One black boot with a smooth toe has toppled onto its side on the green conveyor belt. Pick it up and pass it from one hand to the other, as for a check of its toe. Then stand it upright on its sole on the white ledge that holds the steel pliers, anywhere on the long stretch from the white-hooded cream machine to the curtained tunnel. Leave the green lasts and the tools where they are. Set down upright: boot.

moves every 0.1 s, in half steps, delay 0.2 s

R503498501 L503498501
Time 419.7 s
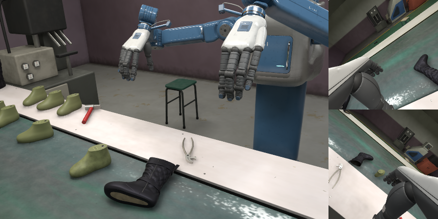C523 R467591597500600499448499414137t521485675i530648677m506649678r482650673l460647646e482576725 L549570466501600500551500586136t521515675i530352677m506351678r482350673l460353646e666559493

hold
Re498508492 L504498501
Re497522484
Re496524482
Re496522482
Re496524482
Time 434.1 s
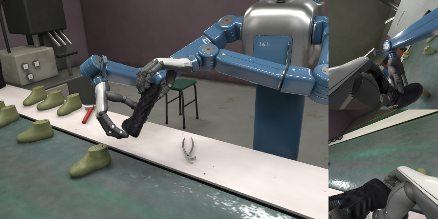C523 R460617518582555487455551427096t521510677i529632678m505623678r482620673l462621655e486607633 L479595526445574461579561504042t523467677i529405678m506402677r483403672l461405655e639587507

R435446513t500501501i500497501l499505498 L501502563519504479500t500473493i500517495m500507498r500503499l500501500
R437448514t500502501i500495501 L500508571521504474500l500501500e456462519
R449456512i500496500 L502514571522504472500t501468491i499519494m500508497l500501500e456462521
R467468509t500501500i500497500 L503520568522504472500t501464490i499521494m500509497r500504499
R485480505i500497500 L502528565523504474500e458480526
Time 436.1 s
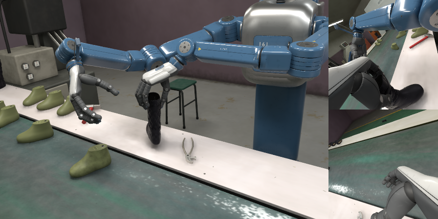C523 R438601521582555487454551427105t521504677i530630678m505630677r482630673l462627655e481583624 L480618558485599498598516514046t523470677i529405678m506401678r483402673l461406655e621566515

hold
L503500501
L503508501502500499500
L503514501
L504514501502500499500
L504510501
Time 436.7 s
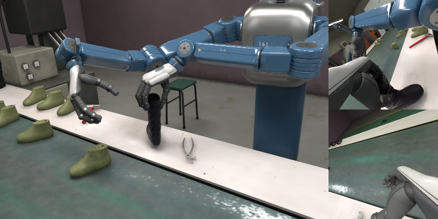C523 R438601521582555487454551427105t521504677i530630678m505630677r482630673l462627655e481583624 L480620558485599499598515514046t523470677i529405678m506401678r483402673l461406655e621566515

L503506501
L503502501
L503500501
hold
Lt498471493i500516495
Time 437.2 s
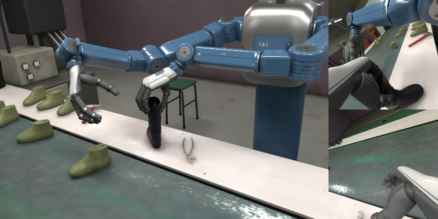C523 R438601521582555487454551427105t521504677i530630678m505630677r482630673l462627655e481583624 L480623558485599499598515514046t523470677i529405678m506401678r483402673l461406655e621569516

hold
hold
L504496501
L504500501
L504504501t498468492i500518495m501508498r500503499l501501500
L504508501t499464490i499519494m501509497r500504499
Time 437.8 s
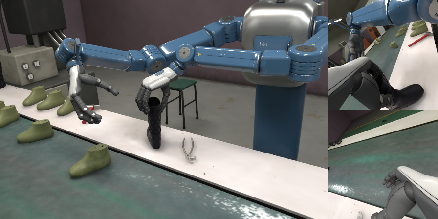C523 R438601521582555487454551427105t521504677i530630678m505630677r482630673l462627655e481583624 L480623558485599499598515514046t522470677i530406678m506401678r483402673l461406655e621569516

L503498501t499461488i499521493
hold
Lm500509497
R505496503 Lt499462489
hold
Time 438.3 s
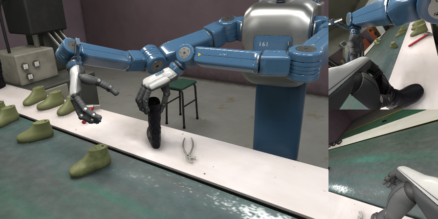C523 R438601521582555487454551427105t521504677i530630678m505630677r482630673l462627655e481583624 L480623558485599499598515514045t522470677i529406678m506402678r482402673l461406655e621570516

R505496503 L504498499
Lt499465491i500519495m500508498
Lt499484497i500509498m500504499r500502500l500501500
L504500499t500501500i499500500m501500500r500499500l500499500
Li500499500m500499500
Li500499500r500499500
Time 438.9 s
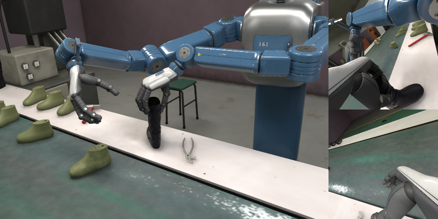C523 R438601521582555487454551427105t521504677i530630678m505630677r482630673l462627655e481583624 L480623558485599499598515514046t522471677i530405678m506401678r482402673l461406655e621570516

Lt499499500m500499500r500499500l500498500
Lt499500500i500499500m500499500r500498500l500497500
L504492499t498503499i500494499m500495499r500494500l500493500
L504482499t498505499i500488499m500490499r500491500l500487500
L503458501t497508499i500485500m500487500r500489500l500485500
L503434503t499508499i500488500m500489500r500490500l501488500
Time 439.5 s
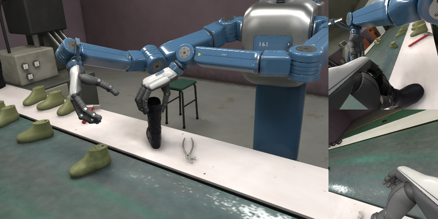C523 R438601521582555487454551427105t521504677i530630678m505630677r482630673l462627655e481583624 L480623558485599499598515514056t523475677i530399678m506396677r482396673l461399655e621570516

L505410503499500509500t500508500i500490500m500491500r500490500l500487500e506434492
L507394502497500522500m500495500r500493500e525428479
L511390501497500528500e529454478
L511404503496500527500e529482480
L509432501499500521500e517496488
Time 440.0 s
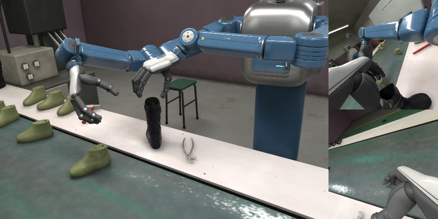C523 R437600521582555487454551427105t521504677i530630678m505630677r482630673l462627655e481583625 L480602558475597498596525514084t521486676i530382678m506381677r482381673l461378655e624557513

L503452501499500515500
L504478501
hold
hold
L503498501
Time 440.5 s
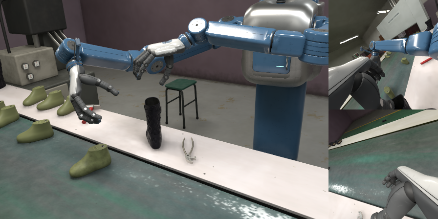C523 R438601521582555487454551427105t521504677i530630678m505630677r482630673l462627655e481583624 L480588558462592496591538513085t521487676i530381678m506380677r482381673l461378655e629554510

hold
L503498501
L503500501
hold
hold
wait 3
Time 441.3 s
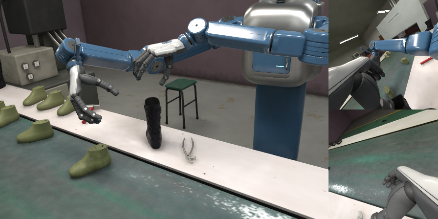C523 R438601521582555487454551427105t521504677i530630678m505630677r482630673l462627655e481583624 L480589558462592496592538513085t521487676i530381678m506380677r482381673l461378655e629554510

hold
hold
hold
hold
hold
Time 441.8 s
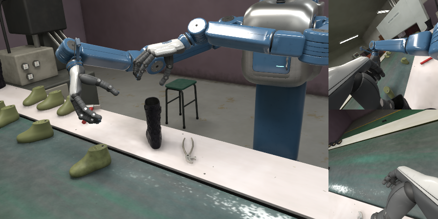C523 R438601521582555487454551427105t521504677i530630678m505630677r482630673l462627655e481583624 L480589558462592496592538513085t521487676i530381678m506380677r482381673l461378655e629554510

done
